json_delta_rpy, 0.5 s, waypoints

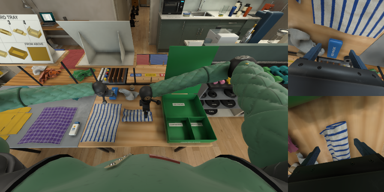R 509 -12 108, 1 0 -100, -100 0 -1, 110. L 649 305 94, 37 0 -93, 0 100 1, 90. Base. Head 0 52. Camera 139 3 763, 61 0 -79, 0 -100 0

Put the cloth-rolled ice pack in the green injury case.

{"right": {"position": {"x": -2.0, "y": 72.1, "z": -36.7}, "rotation": {"roll": 0.4, "pitch": 0.6, "yaw": 0.0}}, "left": {"position": {"x": 0.0, "y": -0.2, "z": 0.0}}, "head": {"pan": -0.1, "tilt": -0.1}}
